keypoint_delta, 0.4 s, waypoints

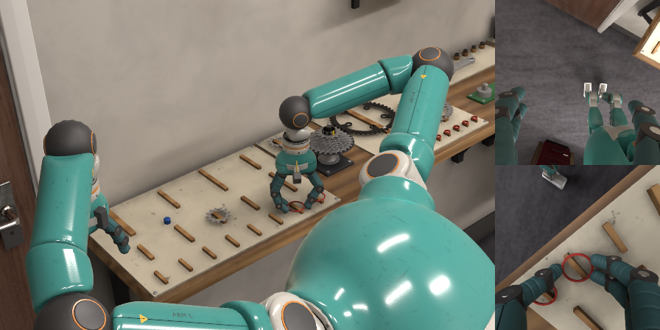R 60 1050 1489, -1 100 0, -100 -1 -3, 34, tips 0 -27 145, 12 24 146, -12 23 146. L -279 808 980, 0 100 0, 50 0 87, 126, tips 0 75 145, 12 -74 147, -12 -74 147. Base. Camera 1913, -3 53 85, 100 5 0

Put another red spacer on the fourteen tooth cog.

R500496500486501499515501500t500505499i500495499m500495499 L500500501 B500500500
